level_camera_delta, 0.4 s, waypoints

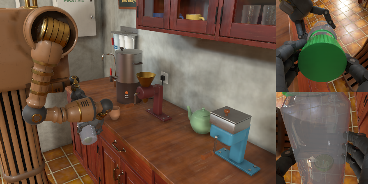R -286 680 1154, -52 81 28, 78 31 54, 80, tips 0 -52 145, 23 46 147, 0 46 147, -23 45 147. L -347 598 1282, 36 50 -79, -92 34 -20, 69, tips 0 44 145, 23 -36 147, 0 -43 147, -23 -36 147. Camera 704, 0 36 93, 100 -1 0

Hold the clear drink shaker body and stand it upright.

R500500500500500500485t500533496i500483499m500482498r500481499 L503504492505498501485t500470494i500517497m500517498r500517497
